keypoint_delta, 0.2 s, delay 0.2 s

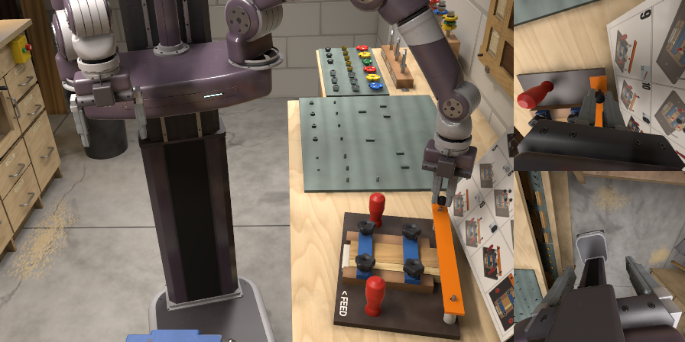R -288 468 873, 0 100 0, -98 0 -21, 94. L 363 673 913, 0 100 0, 90 -1 -44, 17. Base. Camera 1630, -2 54 84, 100 4 0

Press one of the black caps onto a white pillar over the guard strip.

R500500500501500500501500500 L499509499486501508516501493 B500500500
